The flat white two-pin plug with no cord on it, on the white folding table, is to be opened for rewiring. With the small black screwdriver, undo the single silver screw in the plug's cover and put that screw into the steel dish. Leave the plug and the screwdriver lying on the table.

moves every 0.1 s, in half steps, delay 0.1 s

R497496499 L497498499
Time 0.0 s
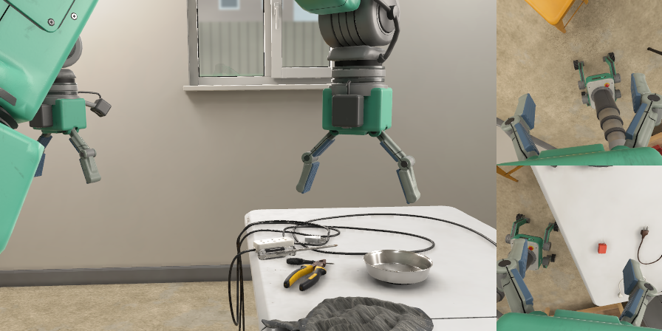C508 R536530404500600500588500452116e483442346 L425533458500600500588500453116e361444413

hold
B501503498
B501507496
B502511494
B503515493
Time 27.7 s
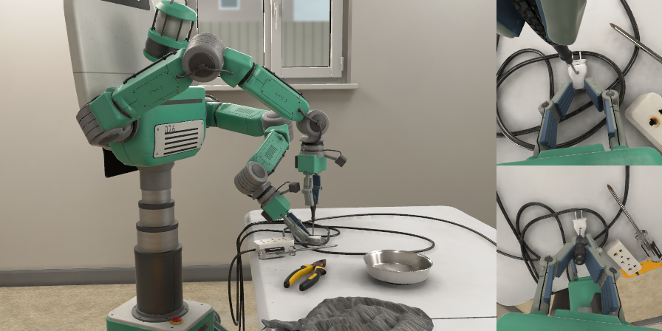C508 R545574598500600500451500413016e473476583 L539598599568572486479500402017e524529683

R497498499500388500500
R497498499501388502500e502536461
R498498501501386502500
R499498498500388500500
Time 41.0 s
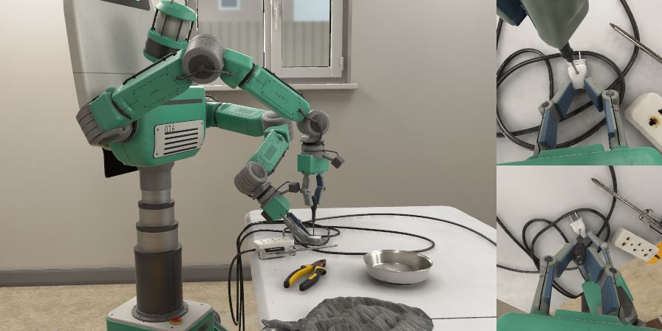C508 R545574598501600500426501433016e473478581 L539598599568572486479500402017e524529683

R497502499498386501500e503534463
R497502499498386501500
R497502497501384502500
R499502498500384500500
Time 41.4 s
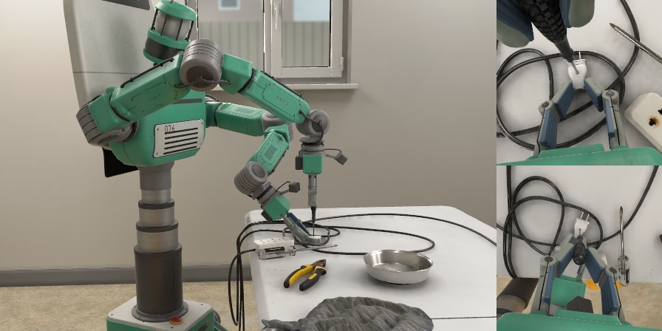C508 R545574598500600500500500400016e472482573 L539598599568572486479500402017e524529683

R499502498500386500500e503536475
R500502500500386500500
R500502500500386500500
R500502500500386500500e504534481
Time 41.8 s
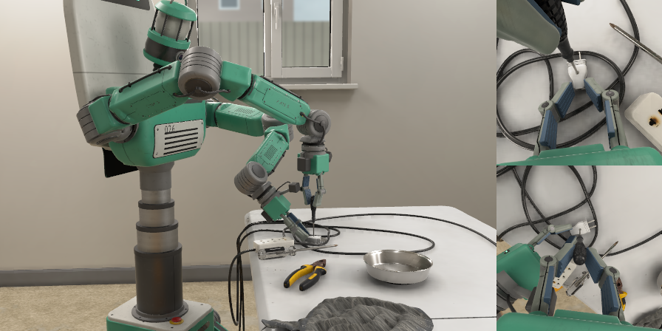C508 R545574597500600500574500433016e471487568 L539598599568572485479500402017e524529683

R502502499500384500500
R503502501500384500500
R501502502500386500500e503534486
R501502504500386500500
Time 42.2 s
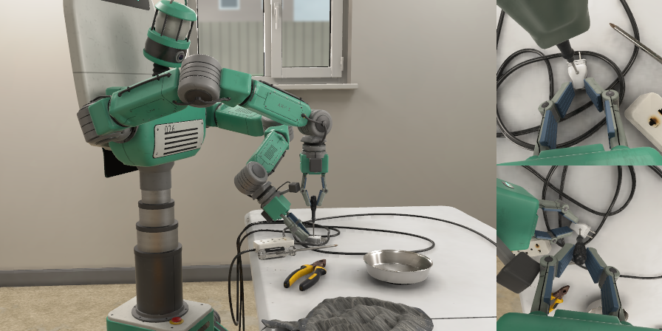C508 R545574597500600500599500510016e472492565 L539598599568572485479500402017e524529683

R501502504500386500500
R501502504501386502500e507530495
R500502504500386500500
R500502504500386500500
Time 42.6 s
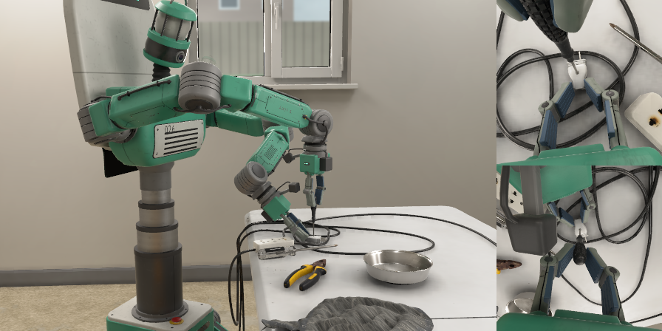C508 R546574597500600499560501580016e472496563 L539598599568572485479500402017e524529683

R500502504500392500500e505526496
R499502503501430502500
hold
hold
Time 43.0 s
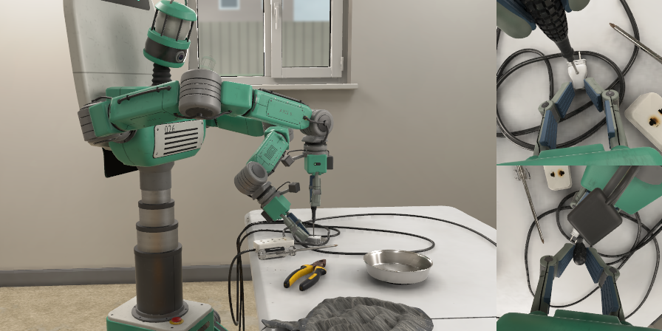C508 R546574597500600500494500600016e472500562 L539598599568572485479500402017e524529683

hold
R497494503
R497488503500506500500
R498488501500544500500
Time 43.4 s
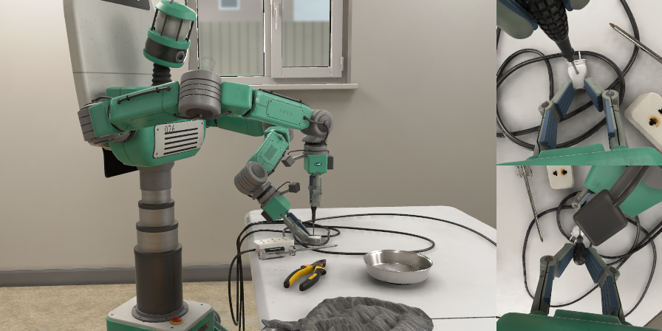C508 R546574597500600500492500600016e472500562 L539598599568572485479500402017e524529683

R497492499500588500500e502492506
R497494499500608500500e503492507
R498496501500612500500
R496498501498612501500e502490510
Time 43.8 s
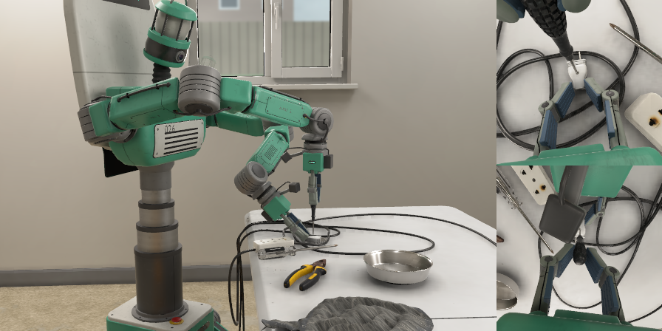C508 R546573597500600500543500590016e471497562 L539598599568572485479500402017e524529683

R496496501498614501500
R496496500500614500500
R496496501500612500500e502488510
R495496504500612500500
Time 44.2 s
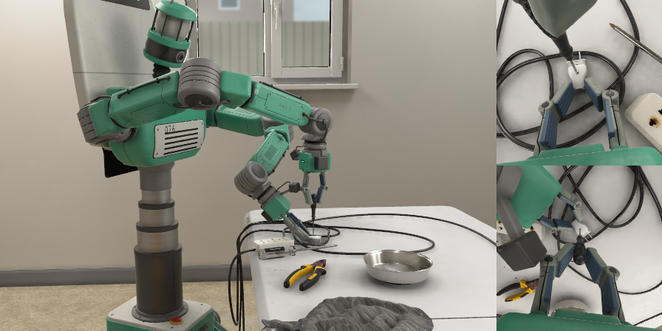C508 R546573596500600500596500528016e471492564 L539598599568572485479500402017e524529683

R495498504500612500500
R497496503498612501500e503484518
R497496503498614501500
R497496503500614500500
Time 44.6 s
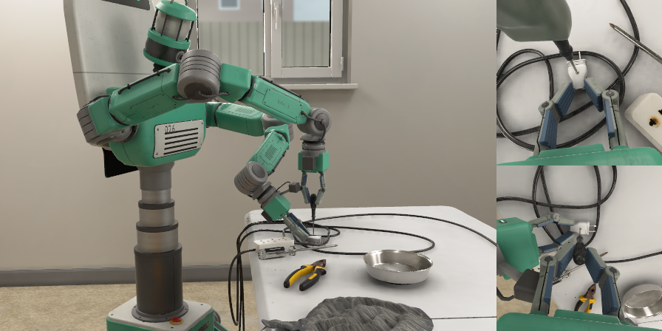C508 R545573597500600501586501448016e471488567 L539598599568572485479500402017e524529683

R498496505500612500500e504484520
R498496505500612500500
R498498507498612501500
R498496507498612501500e505486530
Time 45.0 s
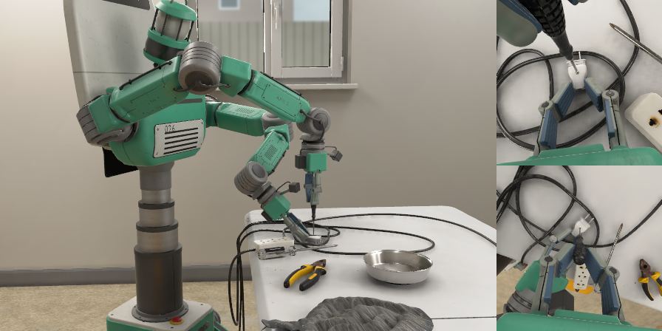C508 R545573597500600501519501402016e471483572 L539598599568572486479500402017e524529683

R500496506500612500500
R501496504499614498500
R501496504500614500500e507488534
R500496504500612500500
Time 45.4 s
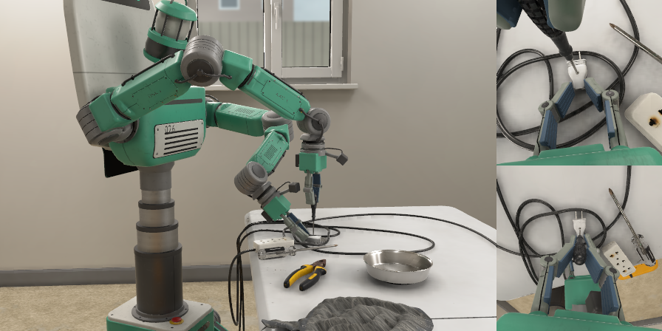C508 R545573598500600500440500420016e472478579 L539598599568572486479500402017e524529683

R501498502500612500500
R503496501500612500500e508494538
R503496503500612500500
R503496501498612501500e508500538
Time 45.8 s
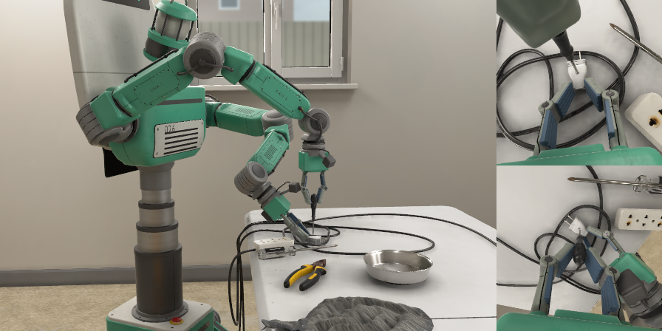C508 R545573598500600500400500491016e473474587 L539598599568572485479500402017e524529683

R500496500498612501500
R500498500500612500500
R500498500499606498500
R501504502499566498500
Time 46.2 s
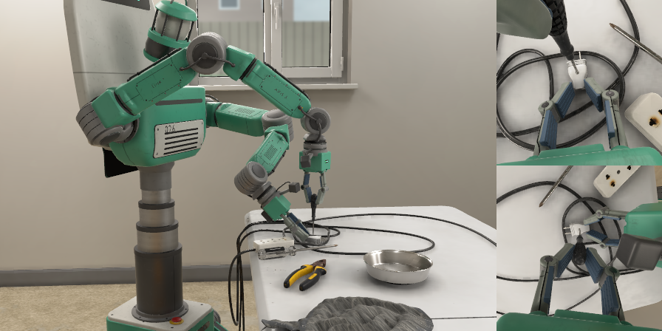C508 R546573598500600500426500567016e474473596 L539598599568572486479500402017e524529683

R499510503500516500500
R496508501498458501500e508518476
R494502502498412501500
R495502504500390500500
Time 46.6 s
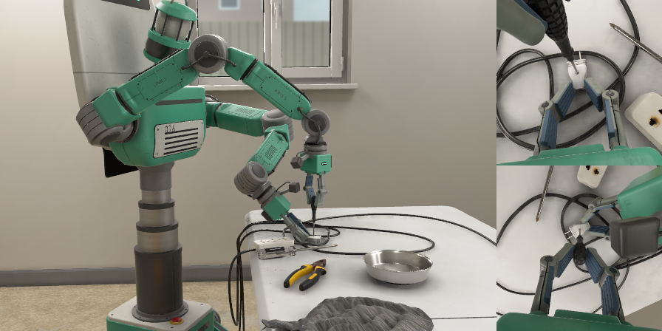C508 R546574598500600499439501579016e475473598 L539598599568572485479500402017e524529683

R494502502501386502500
R494502502501384502500
R494502502501384502500e501524448
R494502500501384502500
